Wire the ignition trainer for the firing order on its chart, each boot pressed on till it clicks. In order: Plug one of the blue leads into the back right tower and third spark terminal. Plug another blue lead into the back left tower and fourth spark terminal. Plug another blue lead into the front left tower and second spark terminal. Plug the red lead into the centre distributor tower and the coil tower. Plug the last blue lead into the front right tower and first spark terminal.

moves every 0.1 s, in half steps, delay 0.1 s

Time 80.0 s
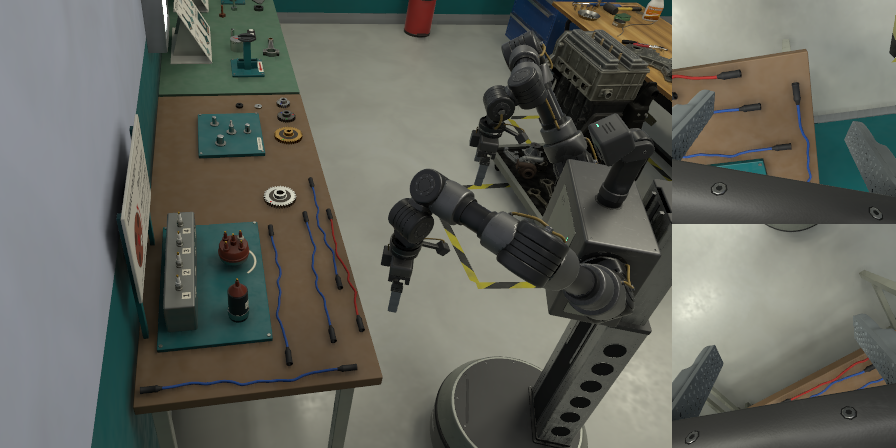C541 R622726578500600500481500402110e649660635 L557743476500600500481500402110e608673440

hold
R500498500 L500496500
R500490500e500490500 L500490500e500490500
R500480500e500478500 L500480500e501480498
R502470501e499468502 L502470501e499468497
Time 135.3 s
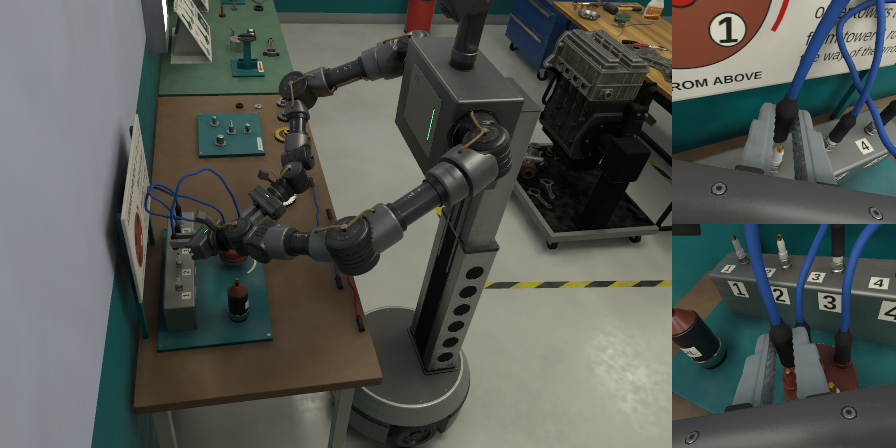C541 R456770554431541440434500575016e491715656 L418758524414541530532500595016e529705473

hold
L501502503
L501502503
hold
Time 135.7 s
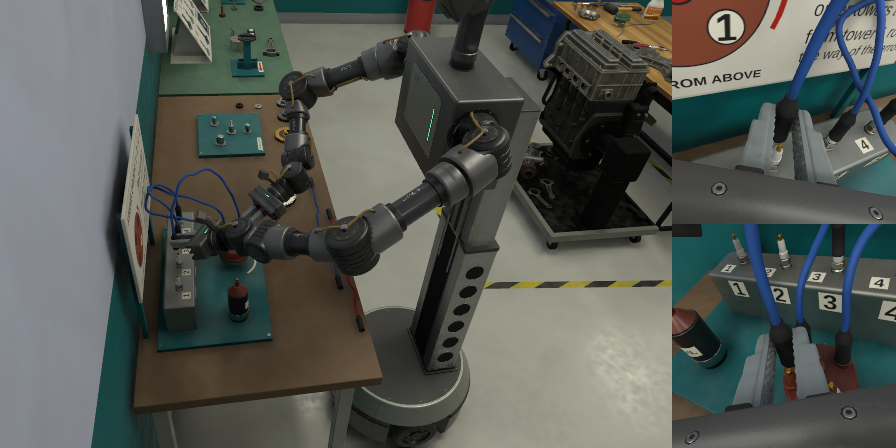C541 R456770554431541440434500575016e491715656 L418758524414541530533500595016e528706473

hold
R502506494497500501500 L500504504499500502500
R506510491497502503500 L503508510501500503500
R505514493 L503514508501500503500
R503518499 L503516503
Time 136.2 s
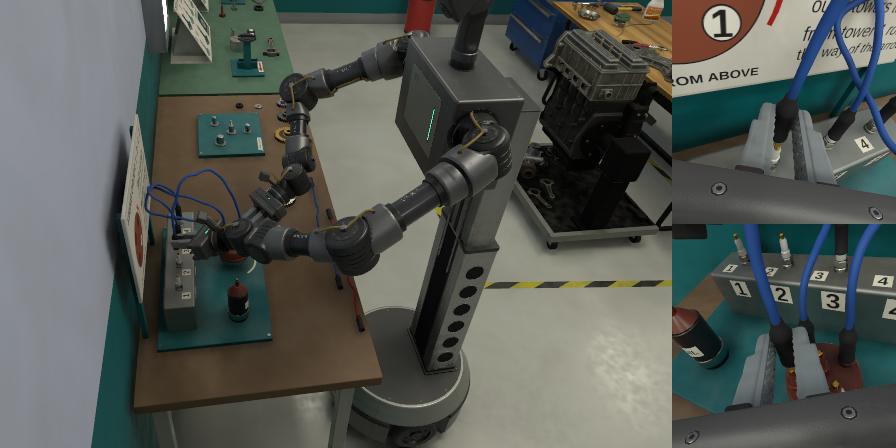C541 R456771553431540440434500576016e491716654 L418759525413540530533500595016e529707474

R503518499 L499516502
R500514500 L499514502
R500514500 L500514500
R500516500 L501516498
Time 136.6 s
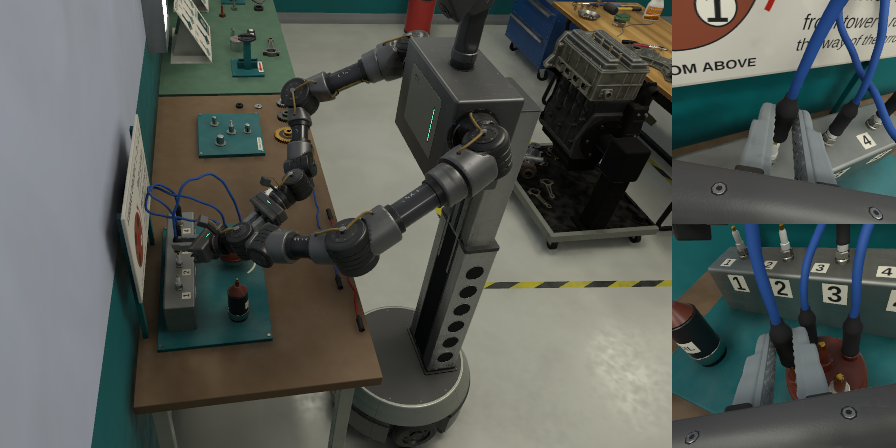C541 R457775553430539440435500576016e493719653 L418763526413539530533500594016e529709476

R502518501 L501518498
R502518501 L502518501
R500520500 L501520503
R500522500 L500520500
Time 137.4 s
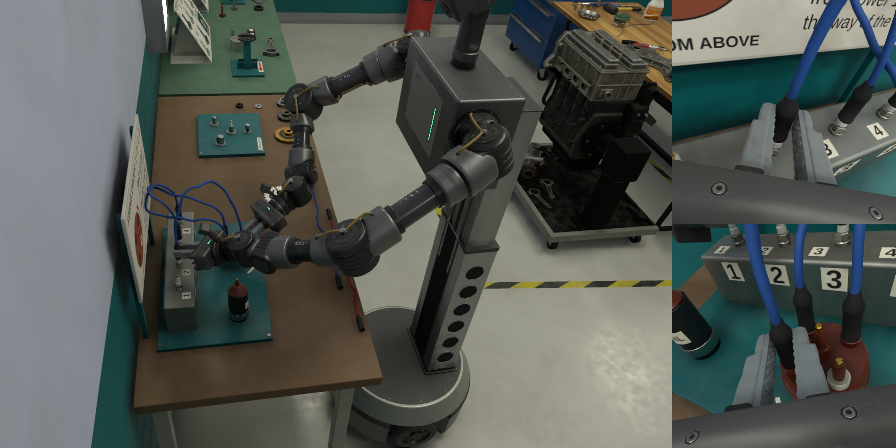C541 R457781553430539440435500576016e495722652 L418769525413539530532501595016e529713479

R500528500504500495500 L500532500
hold
hold
hold
R502514501503500497500 L500514500500502496500
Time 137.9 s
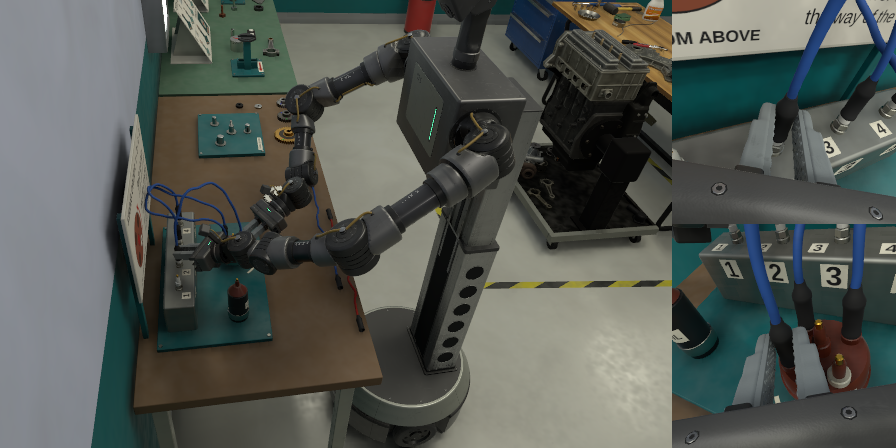C541 R457782553430539440435500576016e495723651 L418770525413539529532501595016e529714480

R500506500503500499500e496494498 L500506500501502498500
R500500500 L500500500
R500496500 L500496500
hold
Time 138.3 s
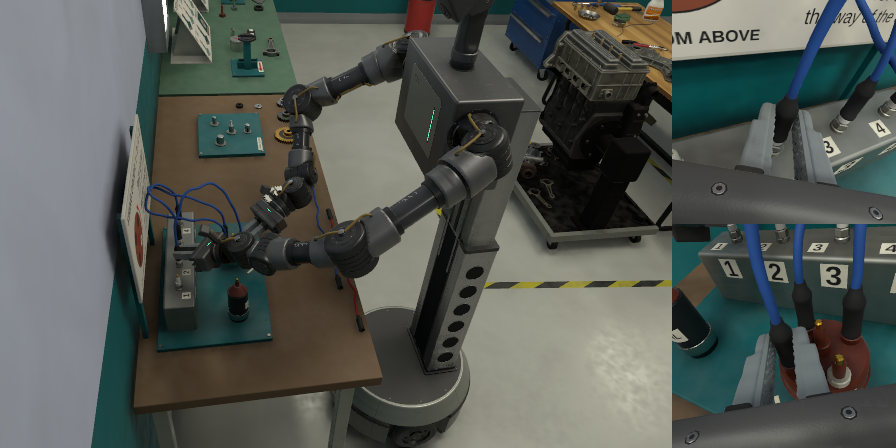C541 R457782553430539440435500576016e495722651 L418770525413540530533500594016e529714479

hold
hold
hold
R502496501499500502515 L500496500500500500515
R502498501499500502507 L500498500499500502507
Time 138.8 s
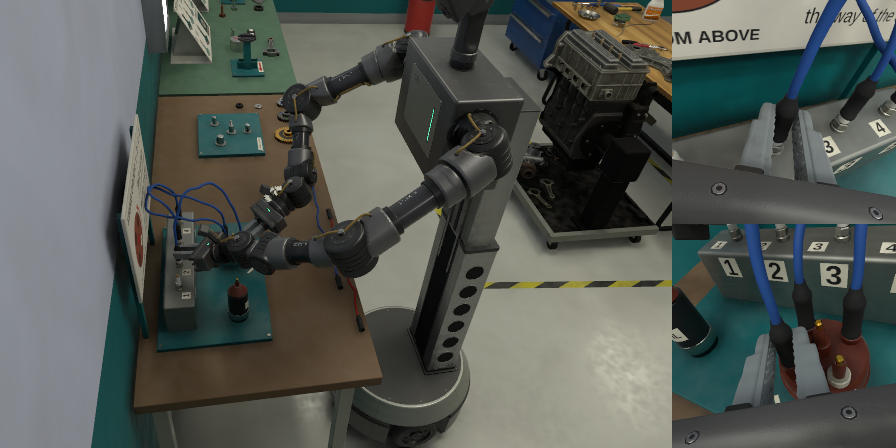C541 R457782553430540440435500576016e495722651 L418770525414540530533500594016e529713479

hold
R502502501 L502502501
hold
hold
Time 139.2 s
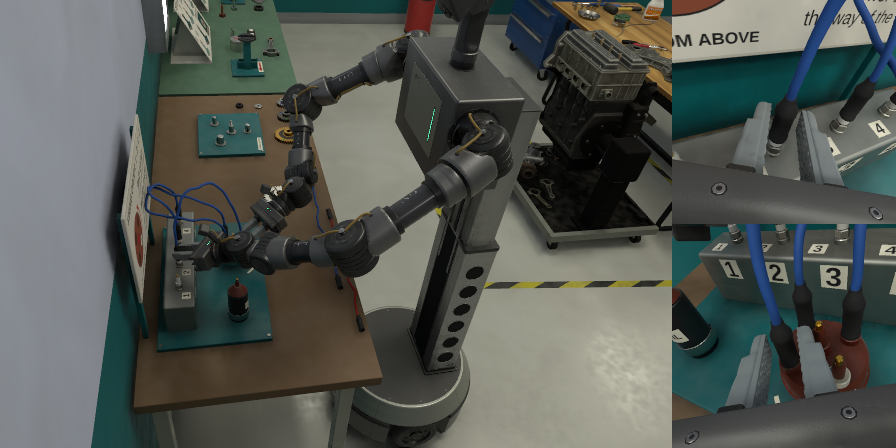C541 R457781553430539440435500576023e495722651 L418770525413540530533501594023e529713479

hold
hold
hold
hold
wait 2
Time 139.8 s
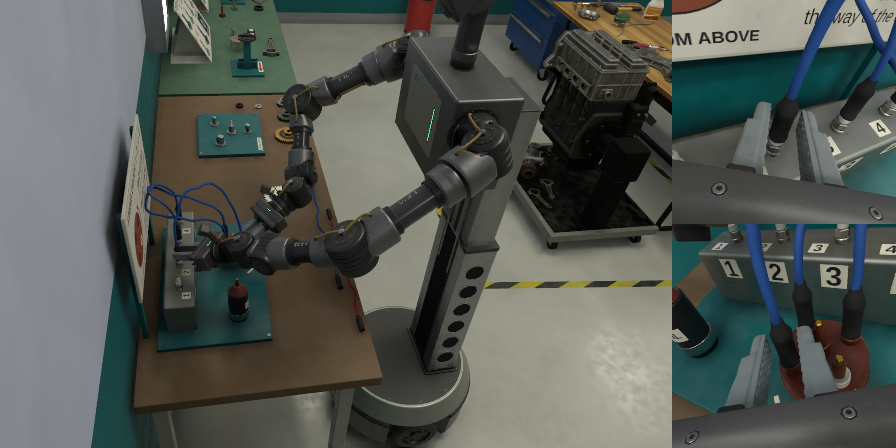C541 R457782553430539440435500576023e495722651 L418770525413540530533501594023e529713479

hold
L501498498
hold
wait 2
R513498512 L517496496
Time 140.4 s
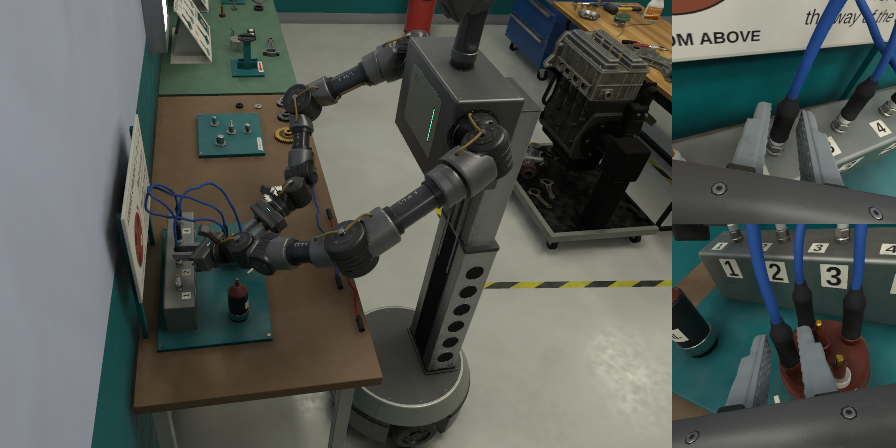C541 R457782553430539440435500576023e495722651 L418770525413540530533501594023e529713479

R528494522501498498500 L536494491501500498500
R536496528506494496500 L557496488494504493500
R540498529515488495500 L571500494486510488500
R546502531526480493500 L590502496478518480500
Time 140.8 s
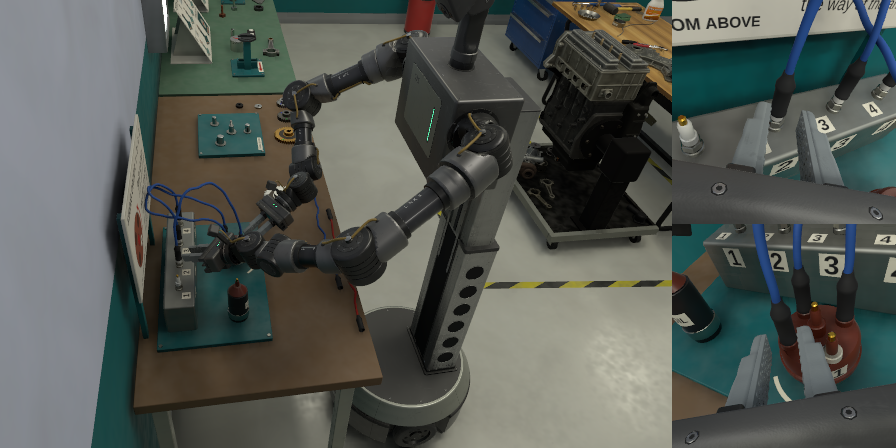C541 R463781557433543439432499574023e494721655 L427769523415543530535502594023e533712472

R547504538537472489500 L611506493469524475500e523432434
R552506543542468487500 L623506489464528470500
R555506546545468486500e470424516 L628510487463528468500
R557510551546468486500e471426497 L630512484463528468500
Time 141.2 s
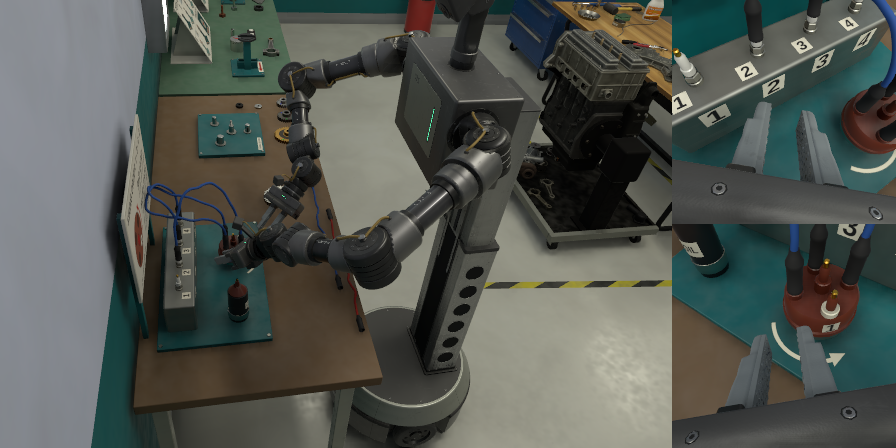C541 R473782565449563441419487556023e490710663 L451770522430564532552514584023e538699458

R557512556548470487500e472428478 L630512482462528467500
R558514560550470488500e475434460 L631514480462526467500
R557516562550472488500e479442446 L631516480459526468500
R559520567550474488500e483450435 L632520478459526468500
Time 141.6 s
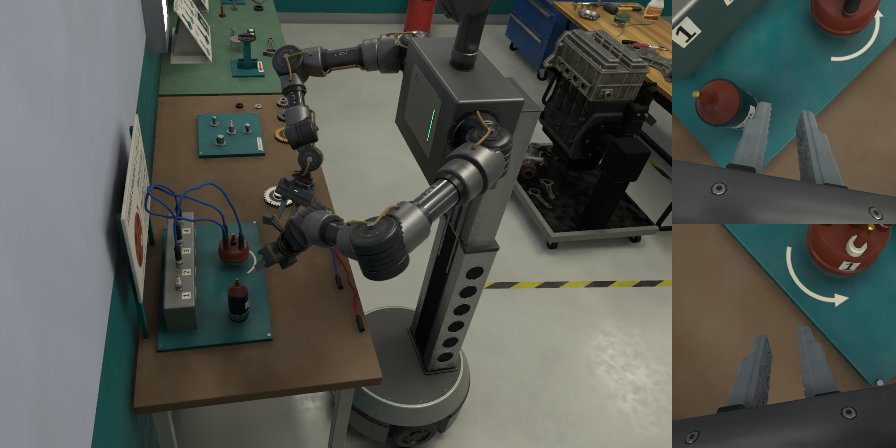C541 R486784577467584457407479530023e484696660 L479773518453585522571522567023e539687453

R560522570552476489500 L630522477460524466500
R561524572552478489500 L628526476460522466500
R562524575552480489500 L628528476460522466500
R564526578552482489500 L625534475460522466500e441498571
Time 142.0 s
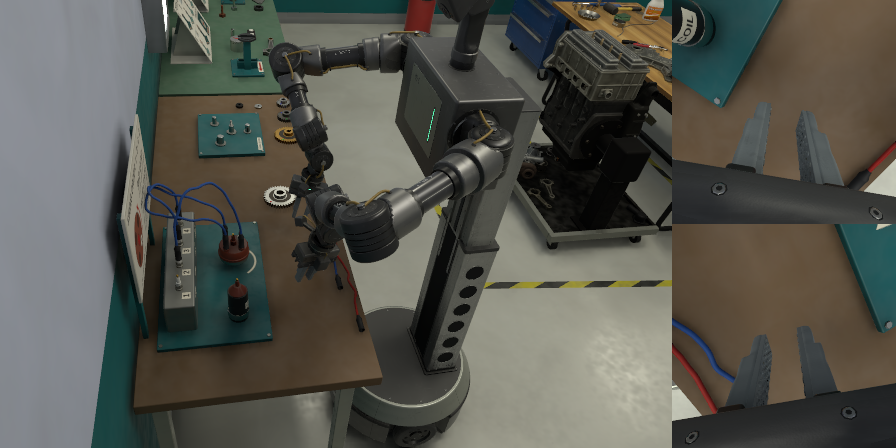C541 R499789592479597485402480506023e482688646 L506778514476597502586520547023e533680458

R565528580550484488500 L621540473460522466500
R568530584550486488500 L616550474459520468500
R568532584550486488500 L611558476461520469500e447556610
R559528572543488489500 L590560480468516472500e459554606
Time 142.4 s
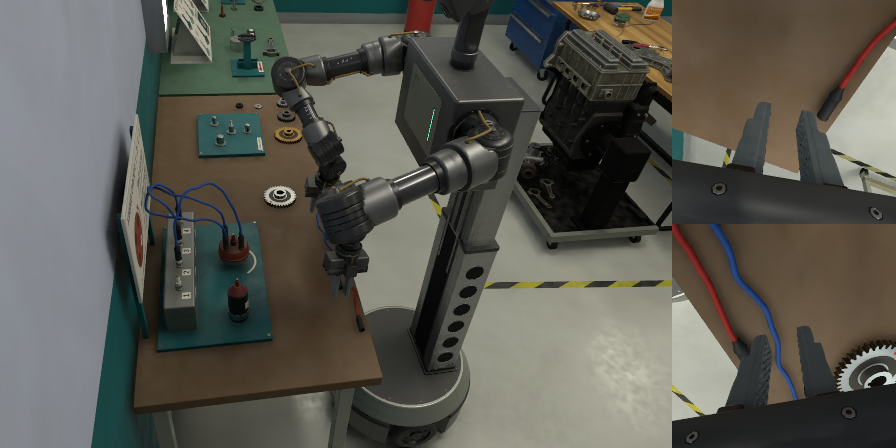C541 R513795609487597518401489488023e484691630 L532787509497597477595510529023e522685473

R548522558532492489500 L565558483474512479500e477558583
R535516542523496492500 L541550489482508486500e493556553
R522510526515496495500 L524538495490506492500e501542529
R511506511 L512520498495502496500
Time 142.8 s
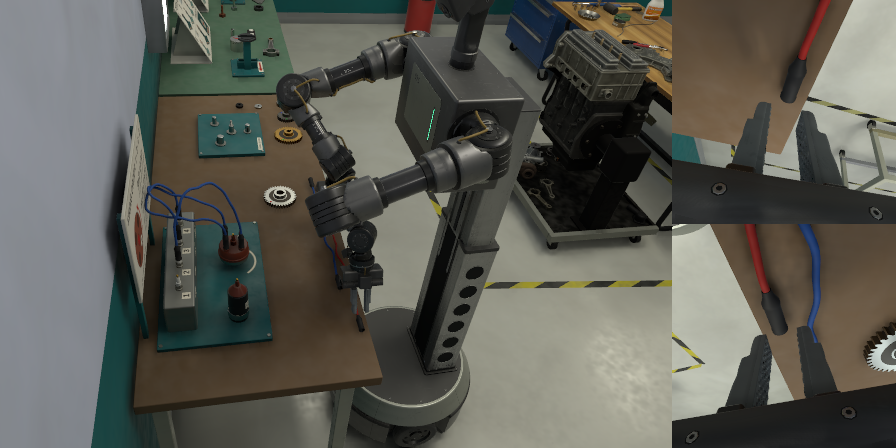C541 R522800621492592538402499481023e488699622 L544798506507592461598501520023e517696490

R503502503503500499500 L505508498
hold
hold
hold
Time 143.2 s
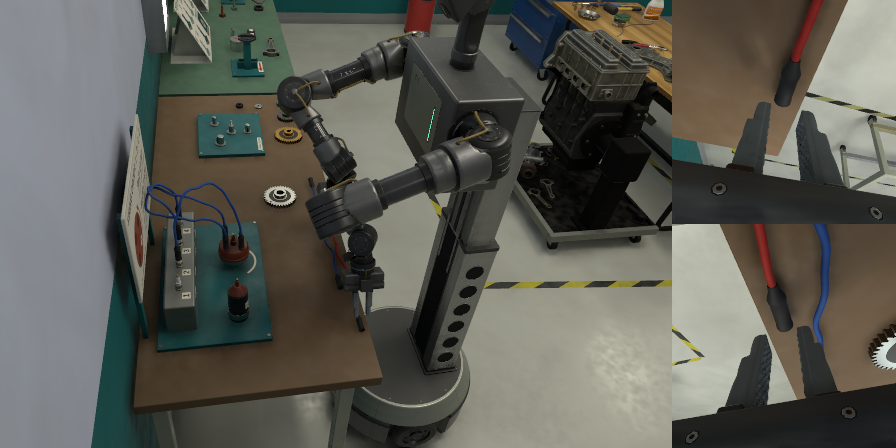C541 R523800621492591540402500481023e489700621 L545800505508591460598500519023e517699492

hold
R501510498500500500508 L499508502500500500508
R503520499 L498518504
R503530499 L500528504
R500534500 L501534503
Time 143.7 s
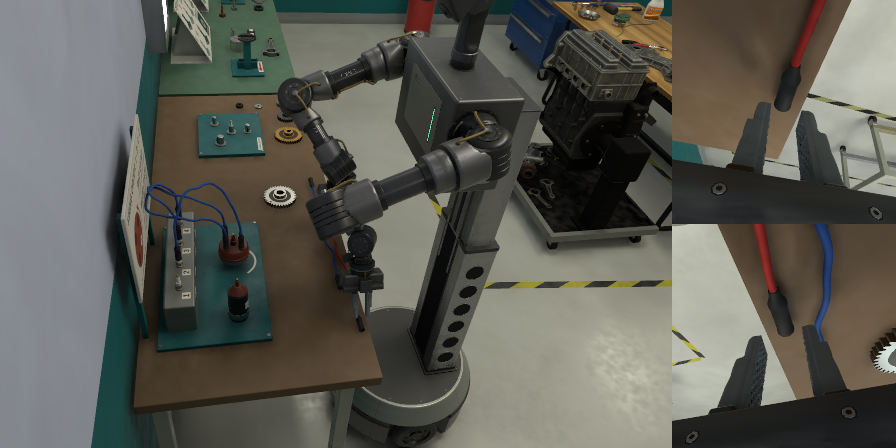C541 R523802621493591540402500481031e490702621 L545802505508591460598500519025e517701492

R500532500 L499532502
R500526500 L500526500
R501516498 L500516500
R503510499 L500510500
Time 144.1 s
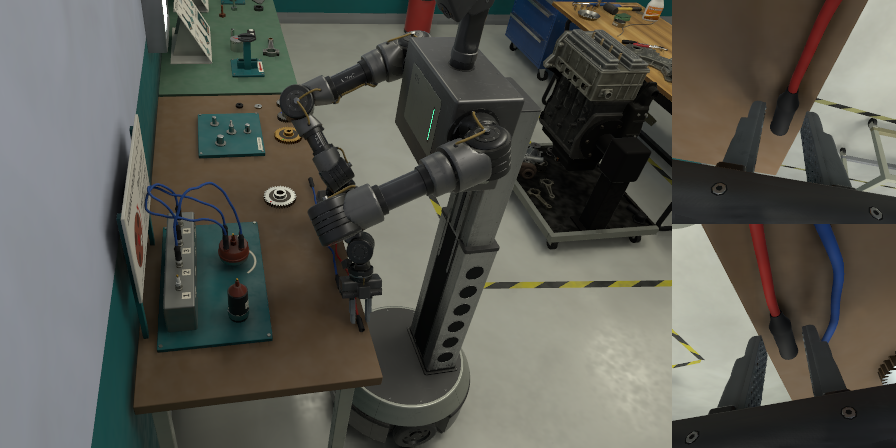C541 R523809621493591540402500481031e491707621 L545809506508591460598500519031e519706493

hold
hold
hold
R500500500500500500469 L500500500500500500469
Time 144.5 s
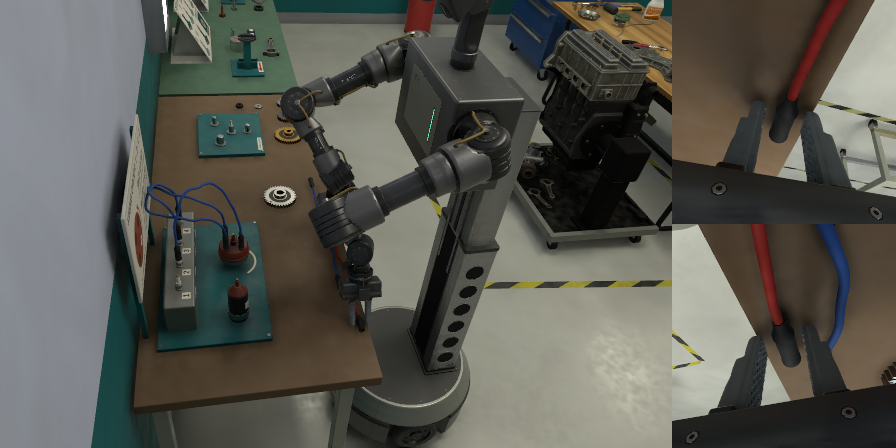C541 R523810621493591540402500481031e492708621 L545810506508591460598500519031e519707493

hold
hold
R500500500
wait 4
R498480499499502502500 L498480499502500501500
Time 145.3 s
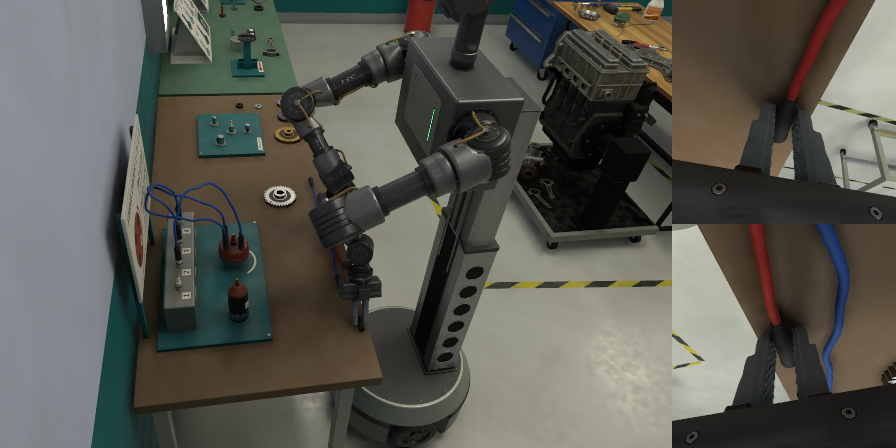C541 R523810621493591540402500481016e492708621 L545810506508591460598500519016e519707493

R493458495497502501500 L494460500504500502500
R483440484486506503500e470438520 L479440498510496506500
R468428472474510505500e465422540 L464426498521492513500
R449422456464516505500e461410570 L441414496532490517500
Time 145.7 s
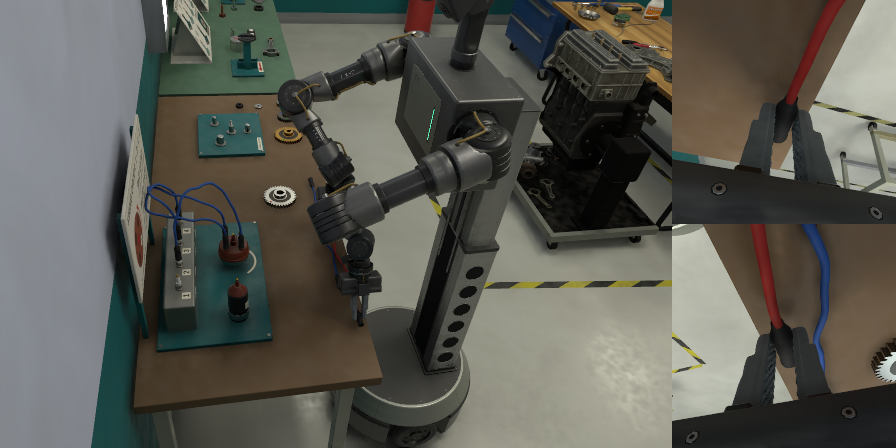C541 R521802619492593536401498483016e489701622 L543802506506593463598502520016e518700489

R430420439454520507500 L422410494539490520500e566410354
R421428429451520508500 L413418495542488524500e595434346
R416436425449520509500 L409428495544486524500e604446367
R413444422449520509500 L405434496544486524500e604462393
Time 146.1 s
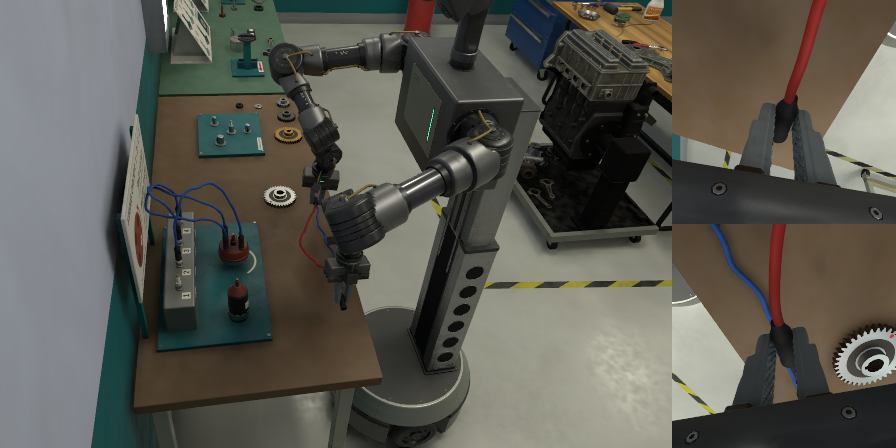C541 R508786608490599507400490498016e481682640 L528784505494599489595509529016e530682462

R409450422448518511500 L401438499544484524500e600480409
R410458423448518511500 L401446499546484525500e592498432
R408464419448518511500 L399450498546484525500e578504447
R411468421449516509500 L402456497546482525500
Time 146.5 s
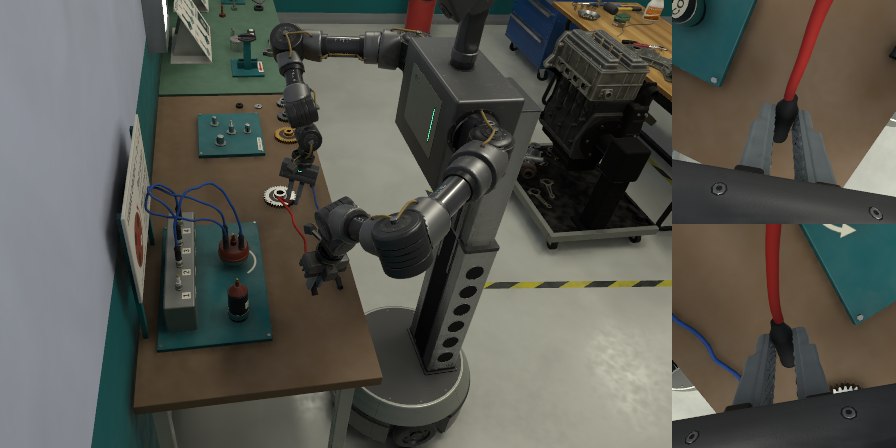C541 R489775590481594472403486517016e481679660 L507771504476595519589514544016e550676443

R411470421449516509500 L401460499545480527500
R412476423449516509500 L405466500545480527500
R417482428451514510500 L406470503545480527500
R419488433451514510500e519570508 L406478503546480525500
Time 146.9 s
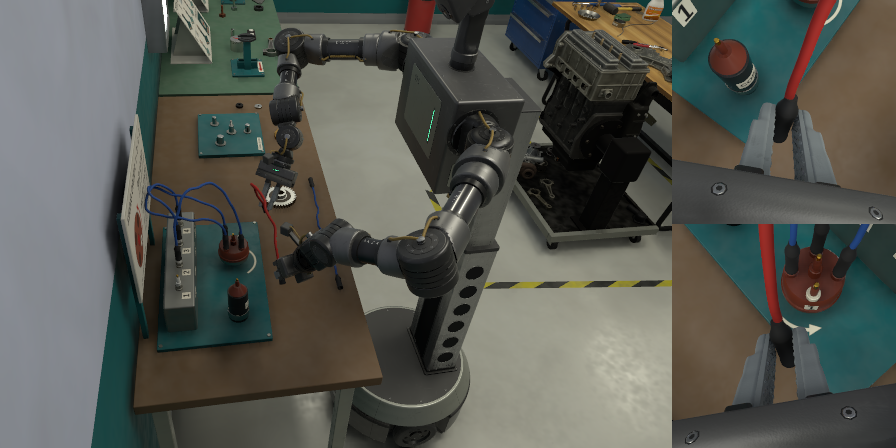C541 R470768573471577443406489534016e485689671 L486762504455579543579512560016e561681437

R426494438452514511500e519572495 L408486504544480524500
R440502450458512509500 L419496502540480523500
R455508467465508507500 L435506502533482520500
R471510480474506505500 L453512505523488513500
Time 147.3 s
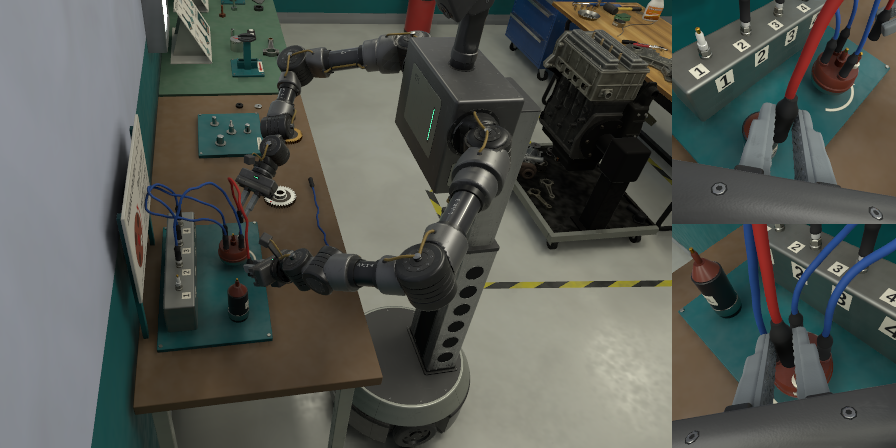C541 R454766560460553425411496545016e488703670 L467758504437553556568504573016e561691439

R487512490483504504500 L468512504515492510500
R495510496 L483508506
R500504500497502501500 L495504502504498502500
hold
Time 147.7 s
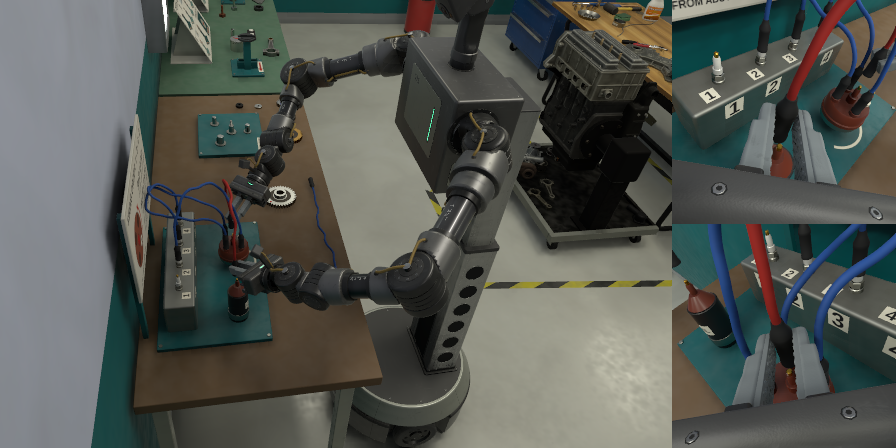C541 R449767558456541420412500548016e491710669 L459759505429541558563500577016e559699442

R503502499 L502502501
hold
hold
hold
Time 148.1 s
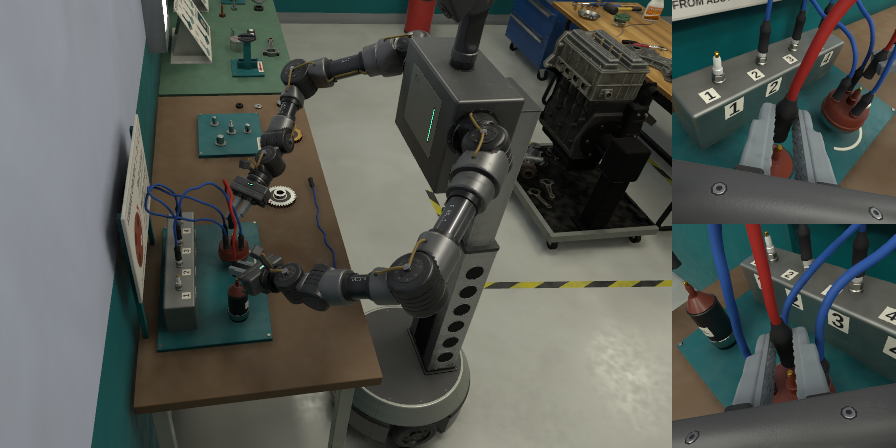C541 R449768557455541420413500549016e491711669 L459760505429541558563500578016e559700442

L501500503
hold
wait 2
R504506500 L503504503
R507512499497500501500 L504510506
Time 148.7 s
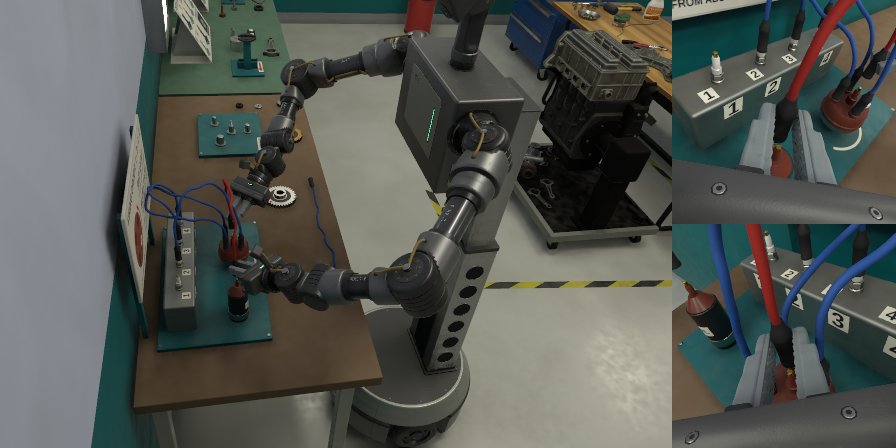C541 R449768557456541420413500549016e491711669 L460760505429541558563500578016e559700442

R505514498 L504514506
R503516499 L503516503
R503516499 L501518503
R503514499 L502516501
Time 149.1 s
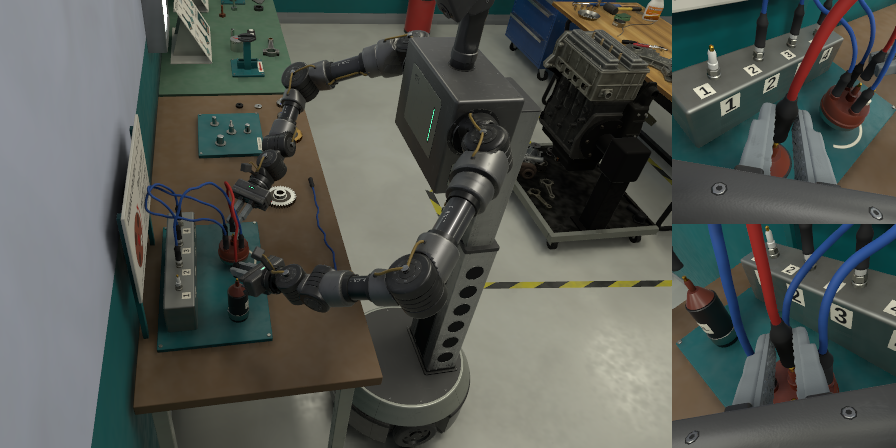C541 R450771557455540420413500549016e492714668 L460762506429541558563500578016e559702443

R500514500 L501514498
R500516500 L501514498
R500518500 L500518500
R500520500 L501520503
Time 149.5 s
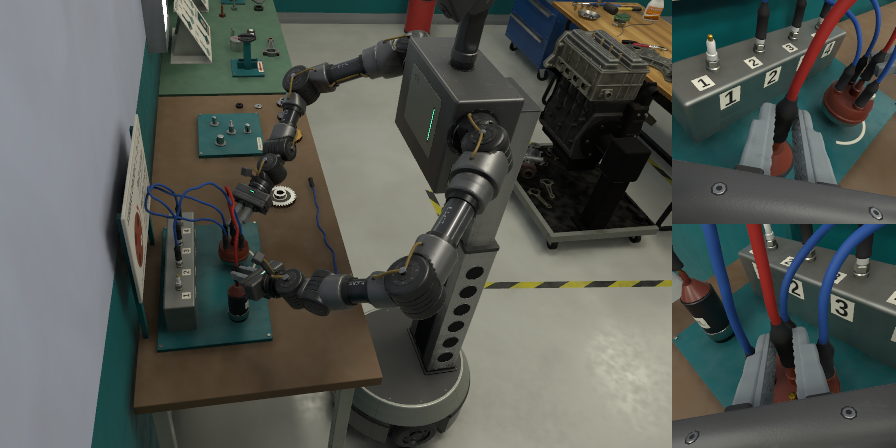C541 R450774557455540420413500549016e493716667 L460766506429541558563500578016e559704444

R502520501 L501520503
R502520501 L500520500
R501524503503498497500 L500524500498500499500
R500528500 L500528500497500497500
